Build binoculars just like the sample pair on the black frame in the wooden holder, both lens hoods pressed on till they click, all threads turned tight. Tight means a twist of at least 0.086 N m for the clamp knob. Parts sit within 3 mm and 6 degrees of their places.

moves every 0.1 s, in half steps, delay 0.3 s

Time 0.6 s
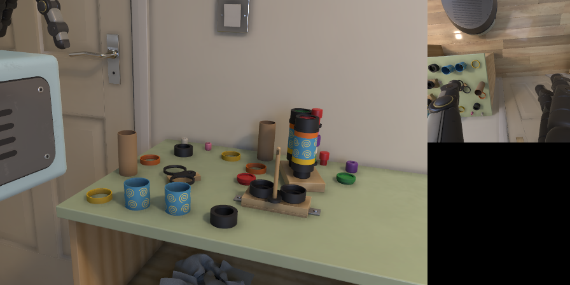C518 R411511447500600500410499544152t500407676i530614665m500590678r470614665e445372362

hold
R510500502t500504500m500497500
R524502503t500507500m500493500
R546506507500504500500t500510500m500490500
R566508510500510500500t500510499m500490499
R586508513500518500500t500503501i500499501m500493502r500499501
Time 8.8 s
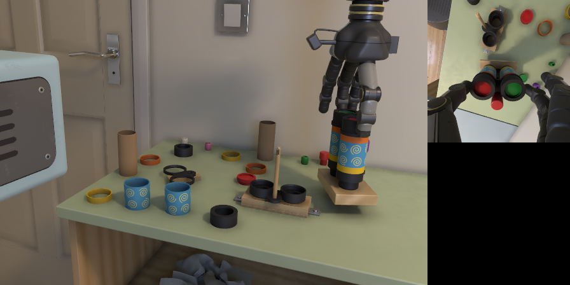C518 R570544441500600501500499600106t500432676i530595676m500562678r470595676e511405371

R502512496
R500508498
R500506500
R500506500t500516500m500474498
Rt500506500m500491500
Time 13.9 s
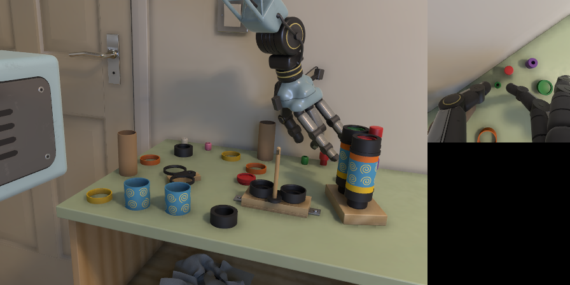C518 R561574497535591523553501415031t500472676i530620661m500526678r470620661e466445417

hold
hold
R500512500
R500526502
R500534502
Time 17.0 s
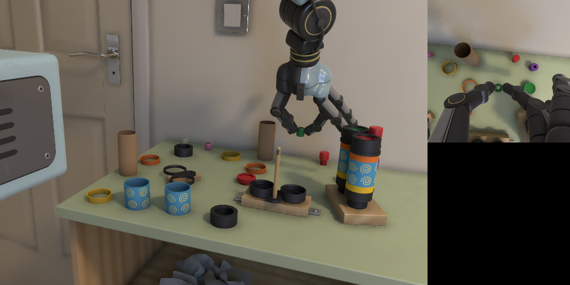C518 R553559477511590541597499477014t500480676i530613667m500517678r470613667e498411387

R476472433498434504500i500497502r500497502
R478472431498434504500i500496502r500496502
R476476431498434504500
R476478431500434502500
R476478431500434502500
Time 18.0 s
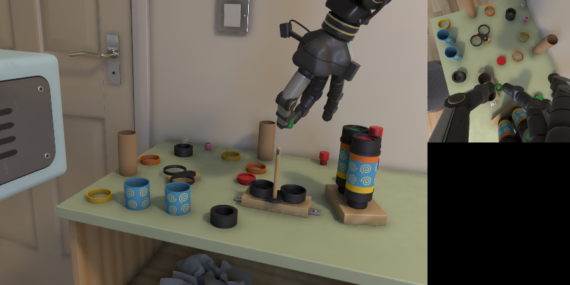C518 R540545442467591527560498580014t500480676i530606670m500517678r470606670e519401354

R491526476
R498528492498498502500m500494498
R500520496i500501499r500501499
Ri500502499r500502499
Ri500503498r500503498
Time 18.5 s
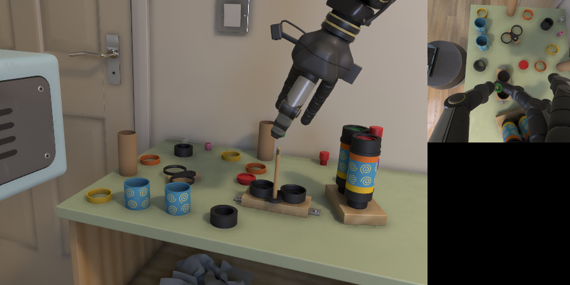C518 R534546429461591516535499594014t500480676i530606670m500517678r470606670e521400350

hold
hold
R498504500
R498508500
R498510500
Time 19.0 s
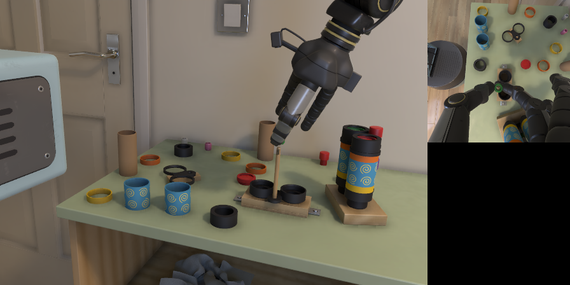C518 R534549429460590515535499594014t500480676i530609668m500517678r470609669e522401351

R500510500
R500510500
R500512500
R500518500
R500526500
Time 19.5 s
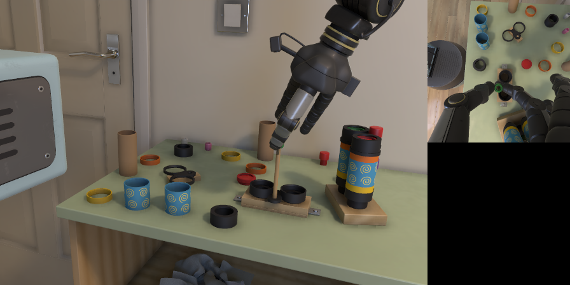C518 R534551429460590515535499594014t500480676i530609668m500517678r470609668e523403352

R500536500
R500544500
R500552500
R498556500
R498552500
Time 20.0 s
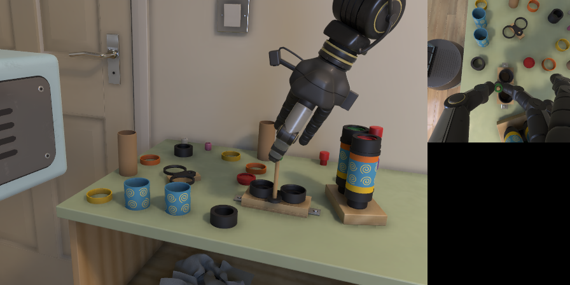C518 R534558429460590515535500594014t500480676i530609668m500517678r470609668e525406353

R498544500t500503499i500501500m500495498r500501500
R500532500t500501500m500498500
R500520500t500499500i500499500m500501500r500499500
R500510500i500499500r500499500
Rt500499500
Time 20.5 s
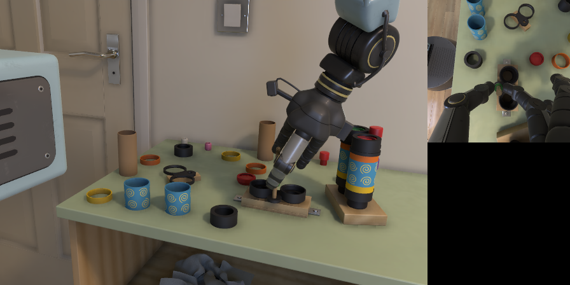C518 R534571429460590515535500594014t500480676i530610668m500517678r470610668e530415357

Rt500499500m500501500
Rt500497500m500503500
Rt500494500i500504497m500506500r500504497
Rt500496499i500509494r500509494
Ri500512492m500503499r500512492
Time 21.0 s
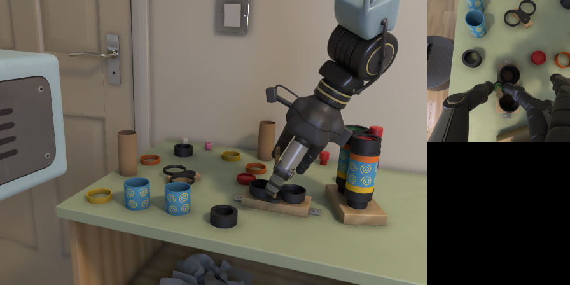C518 R534573429460590515535499594018t500478676i530609668m500519679r470609668e531417358

Ri500510493r500510493
R500494498i500506495r500506495
R500482500i500503497r500503497
R500462500
R500438500
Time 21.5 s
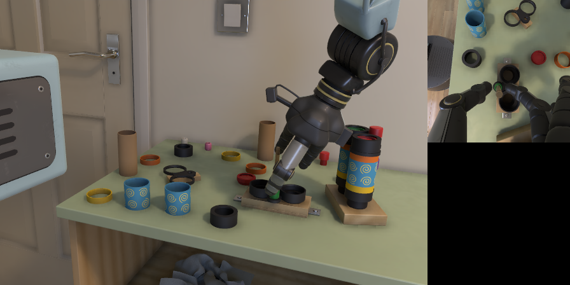C518 R534573429460590515535499594027t500474676i530622659m500524678r470622659e531417357

R500418500t500498500m500502500
R498406500
R496406506498498500500
R491422518498494498500
R481446539498488496500
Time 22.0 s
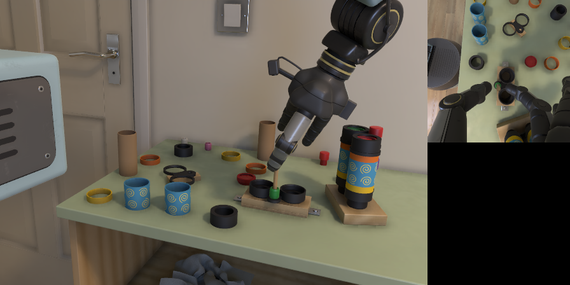C518 R534558429461591516535499594029t500473676i530624657m500525678r470624657e527409354

R470470565498478494500
R459488587496466490500
R451504600496456484500
R447512604497450480500
R447518602501446480500
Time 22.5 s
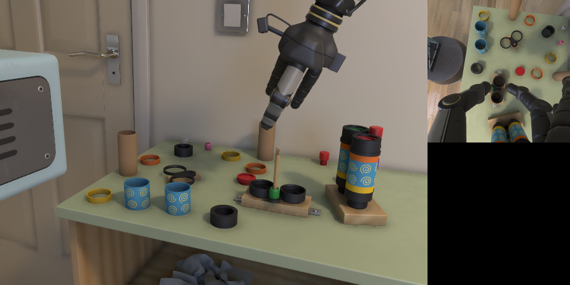C518 R529543439463592510523499597031t500472676i530624657m500526678r470624657e517399356

R447520600503446480500
R447524600505448480500
R447526600507448480500
R447528598509446480500
R447528596509446480500
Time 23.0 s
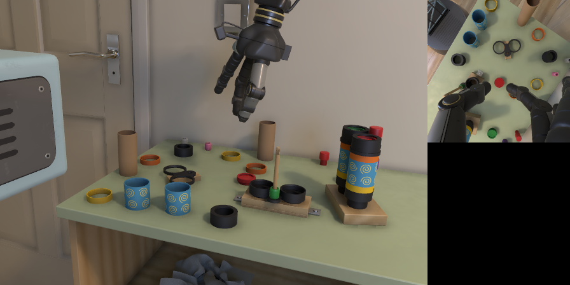C518 R516547465478597495477500597031t500472676i530624657m500526678r470624657e505408379

R447530596511448482500
R449532596514448484500
R451532594518448485500
R451534594518446487500
R451536592520446489500
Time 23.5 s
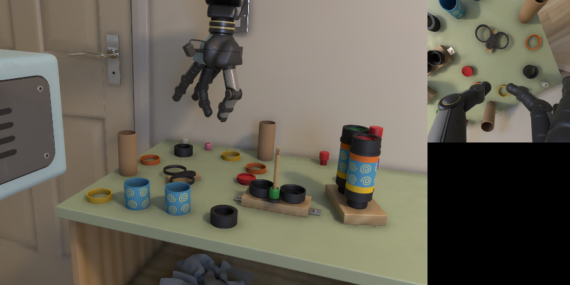C518 R502554490497600497434500575031t500472676i530624657m500526678r470624657e492420396

R453538591520448489500
R455540589520452491500
R457544583518458495500
R466550571514470498500
R476550555510482498500
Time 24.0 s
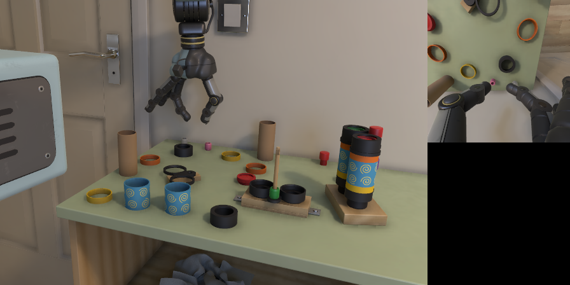C518 R489563515505599512407500536031t500472676i530624657m500526678r470624657e483433407

R485544530
R496532510
R502514500
R502504500
hold
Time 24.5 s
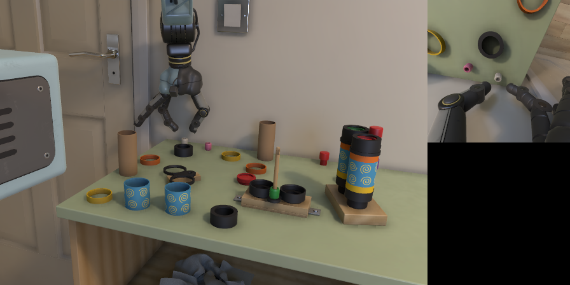C518 R481575529504598520402501517031t500472676i530624657m500526678r470624657e479449415

hold
R502510500
R502524502
R502532502
R500530500t500501500m500499500
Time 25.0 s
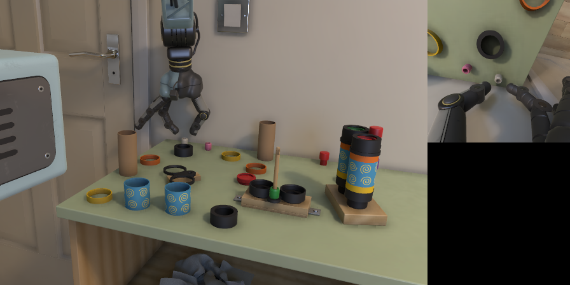C518 R481577529504598521402500518031t500472676i530624657m500526678r470624657e479451415

R500522500t500504500m500495500
R500514502
Rt500504500m500495500
Rt500504500m500496500
Rt500504500m500496500
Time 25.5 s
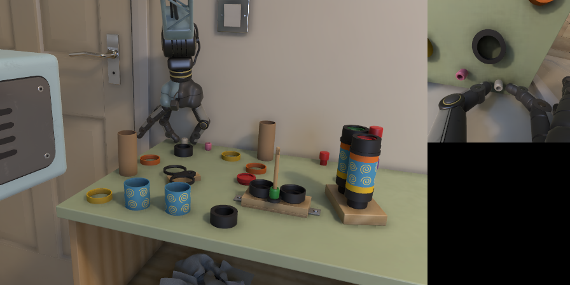C518 R482584530504598521402500518026t500474676i530624657m500524678r470624657e479456417

Rt500504500m500496500
Rt500504500m500496500
Rt500501500m500500501
R500500498t500502499i500499501m500496498r500499501
R500488498t500503499i500494505m500494498r500495505
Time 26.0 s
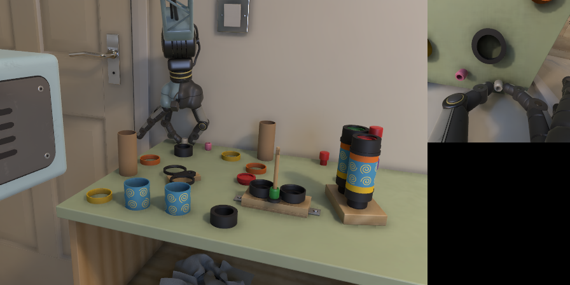C518 R482584530504598521402500518016t500478676i530624657m500518678r470624657e479456417

R502472494t500504499i500493506m500493498r500493506
R511456480i500492506m500494498r500492506
R523450457i500492506r500493505
R536450433i500492506r500492506
R543454415i500493505r500492505
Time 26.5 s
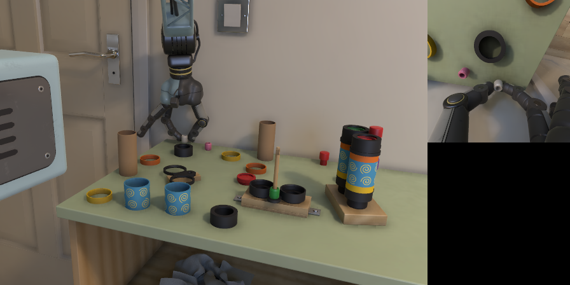C518 R482580529504598521402500518014t500479676i530619662m500517678r470619662e479454416

R545458407498500502500i500493505r500493505
R547462405
R547466403
R547468403
R547468403
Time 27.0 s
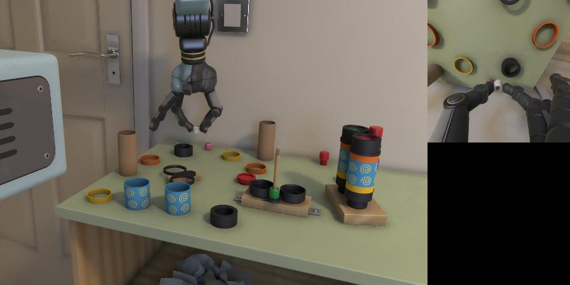C518 R492568509504598522402500518014t500479676i530608670m500517678r470608670e488432405

R549470402
R549470402
R549470402
R549470402
R549472400
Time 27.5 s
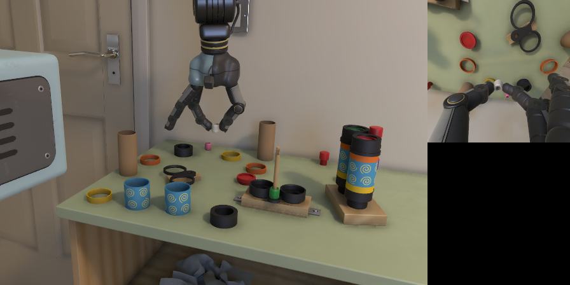C518 R505560484504598522402500518014t500479676i530606671m500517678r470607671e496413389

R549472402
R549474402
R549474402
R549474402
R547476405
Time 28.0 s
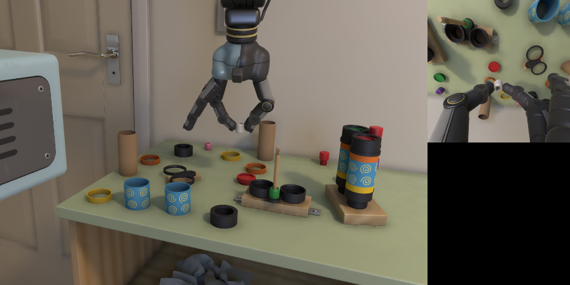C518 R518553458504598521402500518014t500479676i530606671m500517678r470607671e504399371

R541482413
R534490431
R525496451
R513508474
R504518488
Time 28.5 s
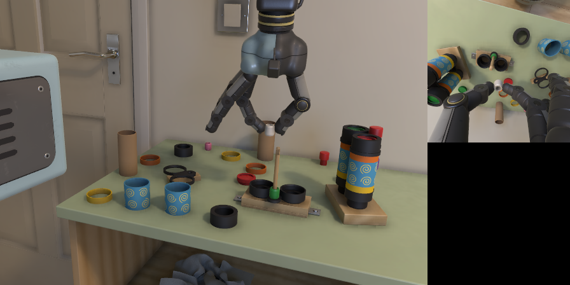C518 R530547434504598521402500518014t500479676i530606671m500517678r470607671e509390351

hold
hold
hold
R500500500
R502502502
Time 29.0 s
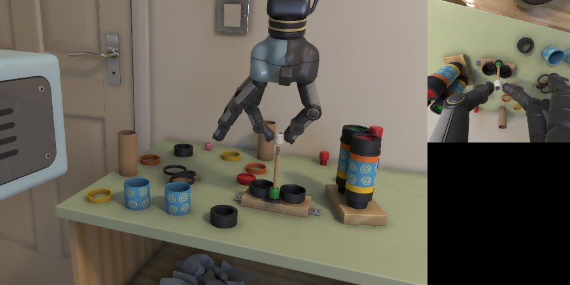C518 R532549429504598521402500518014t500479676i530606671m500517678r470607671e512390347

R502504502
R500508502
R500510500
R500510500
R500512498
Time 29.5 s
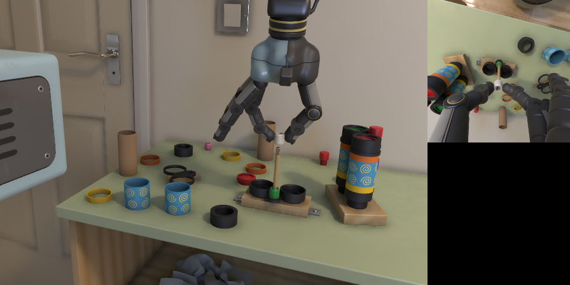C518 R533550429504598521402500518014t500479676i530606671m500517678r470607671e512390347

R500518500
R500526500
R500536500
R500548500
R500556500
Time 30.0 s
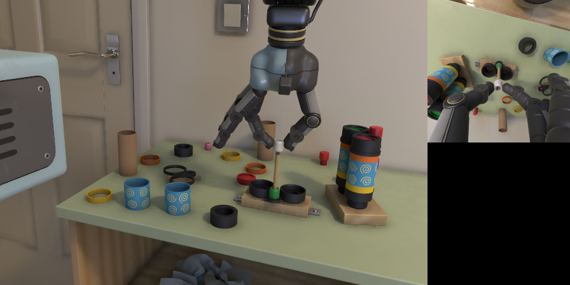C518 R533553429504598521402500518014t500479676i530606671m500517678r470607671e513392349

R498556498
R498548498t500503499m500496499
R500536498t500501500m500499500
R500524500t500499500m500501500
R500512500
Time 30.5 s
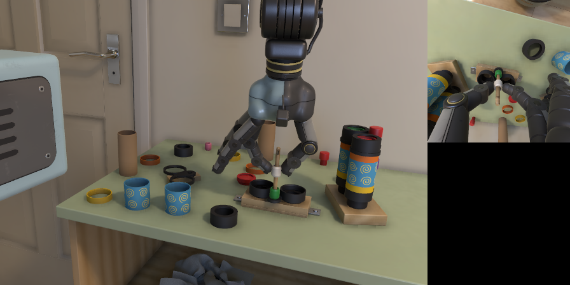C518 R533566429504598521402500518014t500479676i530606671m500517678r470607671e515399357

Rt500499500
Rt500499500m500501500
Rt500496500m500503500
Rt500495500i500506496m500506500r500506496
Rt500496500i500512492m500505500r500512492
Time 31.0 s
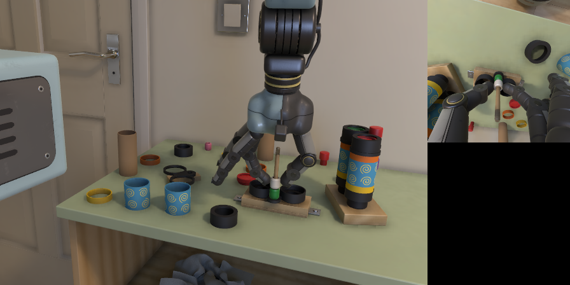C518 R533571429504598521402500518017t500478676i530606671m500518678r470607671e516402361

Rt500499500i500514490r500513490
R500498500i500511491r500511491
R500486500i500507494r500507494
R500470500i500505496
R502446500r500502498
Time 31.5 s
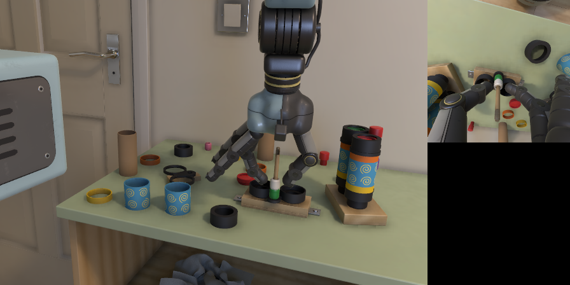C518 R533571429504598521402500518027t500474676i530618663m500524678r470618663e516402361

R502430500i500501499r500502499
R500420500
R500424502t500499500i500502498m500501500
R502440512t500495500m500505500
R509460526t500493500m500506500
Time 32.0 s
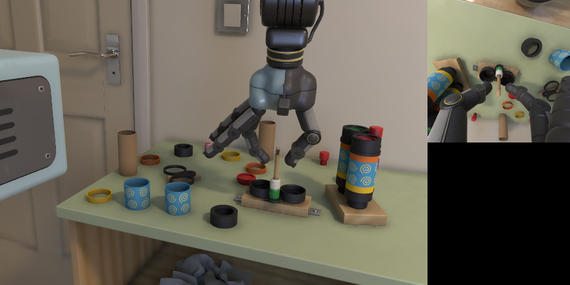C518 R533559429504598521402501518027t500474676i530623659m500524678r470625657e514396354

R522482549
R534496569t500497500
R546510581
R555518584
R561524584
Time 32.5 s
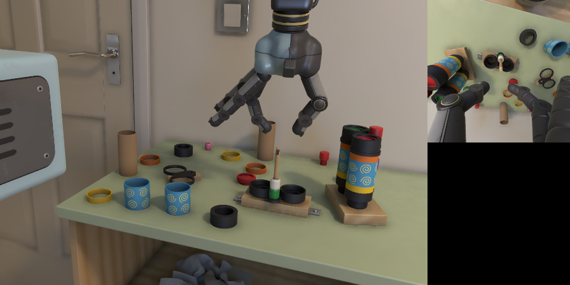C518 R536547436504598521402500518038t500468676i530623659m500530678r470624658e513391348

R565526582
R568528580
R572530576
R574532570
R576532568
